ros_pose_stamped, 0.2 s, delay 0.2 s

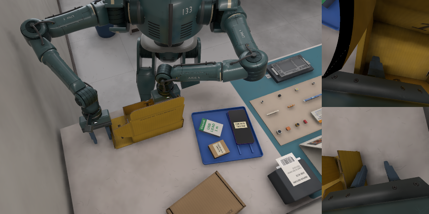R 501 -272 15, 35 11 -93, 34 -94 1, 49. L 361 -11 16, 12 5 -99, 35 -94 0, 0. Base. Camera 864 -17 865, -52 -2 -86, -2 100 -1
right_pose: {position: {x: 0.5007, y: -0.2717, z: 0.0152}, orientation: {x: -0.968, y: -0.169, z: -0.184, w: 0.025}}
right_gripper: {position: 0.0492}
left_pose: {position: {x: 0.3606, y: -0.0110, z: 0.0157}, orientation: {x: -0.982, y: -0.176, z: -0.063, w: 0.012}}
left_gripper: {position: 0.0000}
base: {forward: 0.0000, left: 0.0000, turn_left: 0.000}

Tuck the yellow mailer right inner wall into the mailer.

right_pose: {position: {x: 0.4971, y: -0.2633, z: 0.0243}, orientation: {x: -0.968, y: -0.170, z: -0.182, w: 0.027}}
right_gripper: {position: 0.0503}
left_pose: {position: {x: 0.3606, y: -0.0111, z: -0.0012}, orientation: {x: -0.982, y: -0.176, z: -0.062, w: 0.011}}
left_gripper: {position: 0.0002}
base: {forward: 0.0000, left: 0.0001, turn_left: 0.000}
